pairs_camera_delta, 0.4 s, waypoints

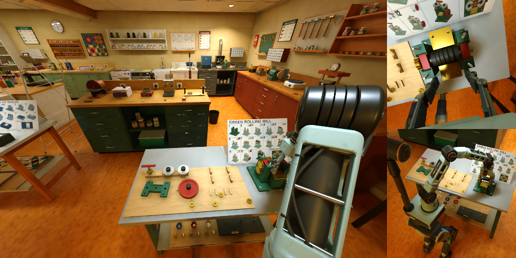R 456 208 660, 0 83 55, 100 -4 5, 76. Base. Camera 678, 0 -84 -54

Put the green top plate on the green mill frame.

position x=-39 y=-44 z=-30 rotation rx=-0.3 ry=-4.2 rz=-2.8 grip=-23 | base forward=+0 left=+0 turn_left=+0.0
